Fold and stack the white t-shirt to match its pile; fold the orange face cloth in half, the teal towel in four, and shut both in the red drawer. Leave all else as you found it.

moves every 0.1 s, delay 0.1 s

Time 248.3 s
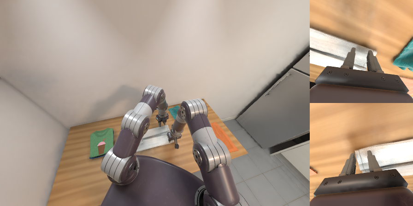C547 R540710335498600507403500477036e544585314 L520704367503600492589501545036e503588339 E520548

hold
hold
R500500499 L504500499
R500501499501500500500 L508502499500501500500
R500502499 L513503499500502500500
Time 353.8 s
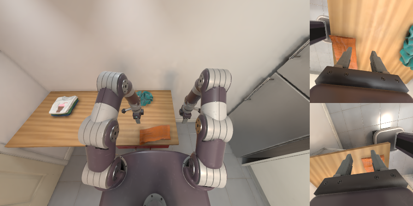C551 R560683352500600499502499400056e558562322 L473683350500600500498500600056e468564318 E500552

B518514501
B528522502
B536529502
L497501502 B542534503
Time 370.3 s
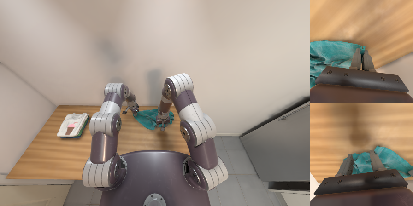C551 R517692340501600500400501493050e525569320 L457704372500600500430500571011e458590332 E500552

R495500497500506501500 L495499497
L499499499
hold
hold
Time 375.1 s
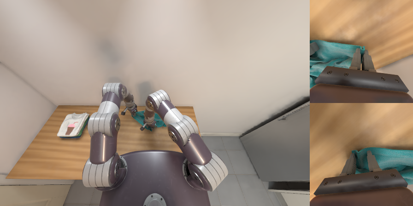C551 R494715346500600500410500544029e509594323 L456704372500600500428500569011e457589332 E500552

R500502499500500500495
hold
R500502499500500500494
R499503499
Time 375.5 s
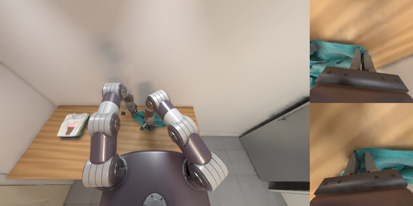C551 R494715346500600501410499545020e509594323 L456704372500600500428500569011e457589332 E500552

R499502499500500499494
R499502499
R500503499499500500493
R499503499499500500493
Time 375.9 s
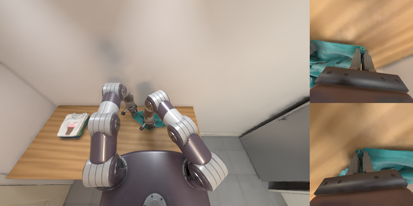C551 R493715347500600501410500544008e509594323 L456704372500600500428500569011e457589332 E500552

R500502499
hold
hold
hold
R503495500501498500500 L501493499501498500500
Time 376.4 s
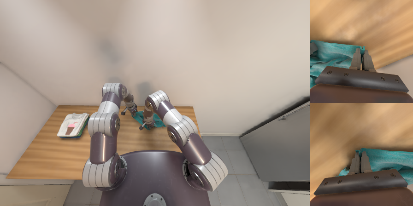C551 R493715347500600500410500545007e509594323 L456704372500600500428500569011e457589333 E500552

R506486501502497500500 L503487498501496500500
R509477502502496499500 L505479497502494499500
R511471503503496499500 L506475496503493499500
R512470503503496499500 L506473495503492499500
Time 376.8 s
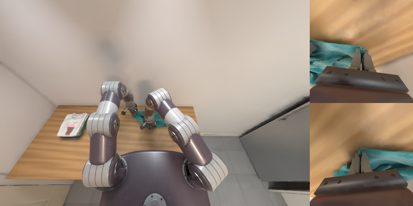C551 R495708348501600503409499540007e511586321 L457698371501600502423499564011e458582329 E500552

R512470504503495499500 L506473495503492499500
R511470505503495499500 L507473496503492499500
R511470505503495499500 L507473496503492499500
R511470505503495499500 L506473496502492499500
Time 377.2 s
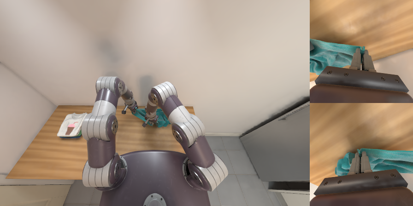C551 R500696350501600508406498534007e516575319 L460687370502600508416497555011e459572324 E500552

R511470505503495499500 L506473495502492498500
R511470505503495499500 L507473495503492498500
R511470505503495499500 L507474496503492499500
R511470505503495499500 L507474496503492499500
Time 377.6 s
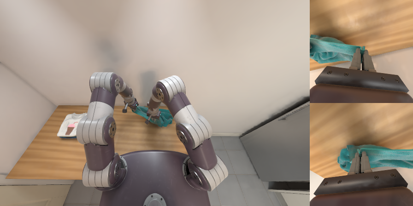C551 R505682353501599513403498526007e521565315 L462675368503599513410497543011e460563318 E500552

R511470505503495499500 L507474496503492499500
R510470505503495499500 L507473495503492499500
R510470505503495499500 L507473495503492499500
R510470505503495498500 L507474496503493498495
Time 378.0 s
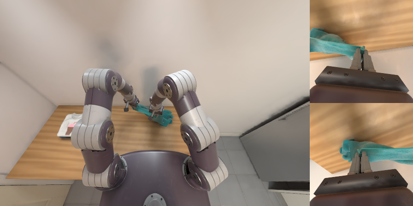C551 R509669356501598518402497519007e527556309 L465664367502598518405497532009e462555310 E500552

R510470505503495499500 L507474496503492498495
R509470505503495499500 L507474496503492499500
R510470505503496499500 L508474495502492499500
R510470506503496499500 L508474495502492499500
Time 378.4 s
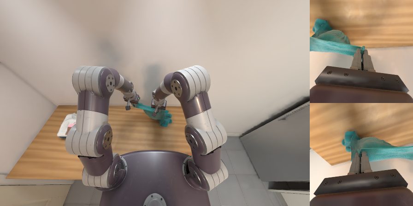C551 R512658358501598522401498512007e532549303 L468655366502597522402497522009e463549303 E500552

R509470505503495499500 L508474496503492499500
R509470505503495499500 L508474496503493499500
R509470505504495499500 L508473495503493498500
R509470506504495499500 L508473495503492498500
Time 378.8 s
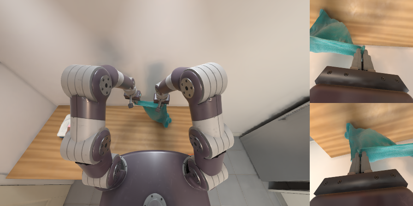C551 R516645361500597526400499506007e537543297 L471644364501596526401498510008e464543295 E500552

R509470506503495499500 L508474495503492499500
R507475505502496499500 L507479496503494499500
R505482503502497499500 L505484497502495499500
R503490501 L503491499
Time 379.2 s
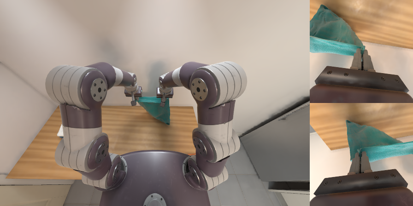C551 R519634363499595531400500498007e540540292 L474633363500595531400500499008e464540288 E500552

hold
R500499499 L500499499
hold
hold
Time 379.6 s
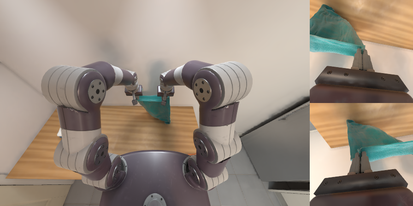C551 R520633363499595531400500498007e541540292 L474633363500595531400500498006e464540288 E500552

hold
hold
hold
R500498499 L500498499
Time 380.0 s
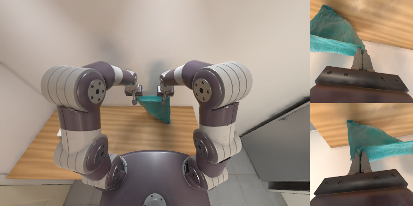C551 R520633363499595531400500498007e541540292 L474633363500595531400500498006e464540288 E500552

R500494499e500495501 L500495499e500495501
R500489499e500489501 L500489499e500489501
R501483499e500483501 L500483499e500483502
R501479499e500480501 L500479498e500479501
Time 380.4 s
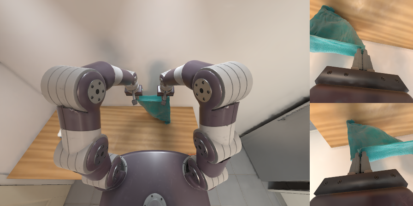C551 R520633363499595531400500498007e541539292 L474633363500595531400500498006e464539288 E500552

R500474499e500477499 L500474498e500476500
R500470499e501476498 L500470499e500476498
R500472499e500476499 L500473499e500477499
R500475498e500477500 L500475499e500477500
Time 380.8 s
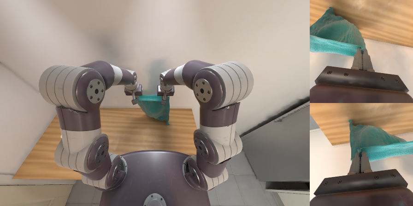C551 R520631364499595531400500498007e541538291 L474631363500595531400500498006e464538287 E500552

R500477499e500478501 L500476499e500478501
R500477499e500478501 L500477499e500478501
R501478499e500478501 L500478499e500478501
R500477498e500478500 L500477499e500478501
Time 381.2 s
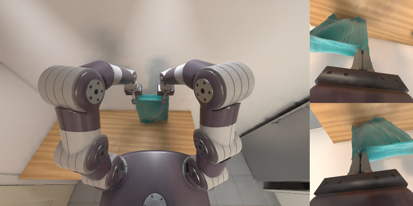C551 R520631363499595531400500498007e541538291 L474631363500595531400500498006e464538287 E500552

R500477498e500478500 L501477499e500478500
R500477499e500478501 L501477498e500478501
R501477499e500478501 L500477498e500478500
R501478499e500478501 L500478499e500478501
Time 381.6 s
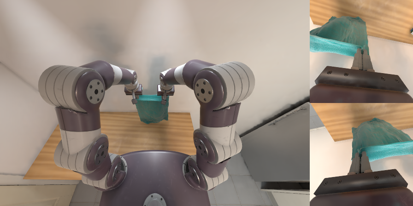C551 R520631364499595531400500498007e541538291 L474631363500595531400500498006e464538287 E500552

R500477499e500478501 L500477499e500478501
R500477499e500478501 L500477499e500478501
R500478498e500478501 L500477499e500478501
R500479498e499478501 L500479499e500478502
